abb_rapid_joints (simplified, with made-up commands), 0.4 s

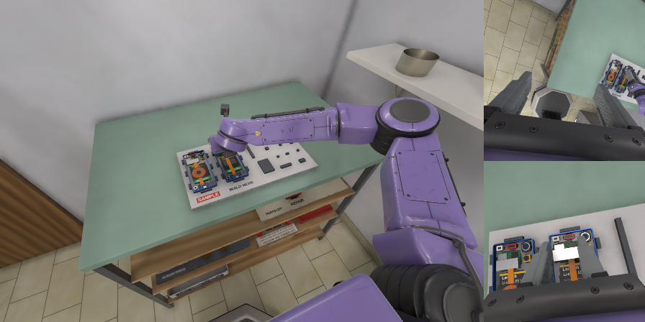R joints 106 43 68 107 39 71 56, 614 -152 49, 64 1 -77, 1 -100 0, 40. L joints 167 -9 -34 75 66 -108 -162, 506 339 384, 28 -18 -94, 17 -96 23, 94. Torso joints 635. Base. Head -22 48. Camera 123 -30 530, 62 -25 -74, -37 -93 0
T_ROB_R: MoveAbsJ [106.0,43.0,68.0,106.9,38.6,71.3,56.0], v10, fine, tool0;
T_ROB_R: g_MoveTo 39.5;
T_ROB_L: MoveAbsJ [166.6,-8.7,-33.9,75.0,66.2,-108.0,-162.4], v10, fine, tool0;
T_ROB_L: g_MoveTo 94.0;
Set_torso [635.2];
Set_base [0.0,0.0,0.0];
Set_head [-22.0,47.9];

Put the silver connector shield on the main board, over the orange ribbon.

T_ROB_R: MoveAbsJ [105.4,43.1,67.7,107.2,37.9,70.8,56.6], v20, fine, tool0;
T_ROB_R: g_MoveTo 36.6;
Set_head [-21.9,47.9];
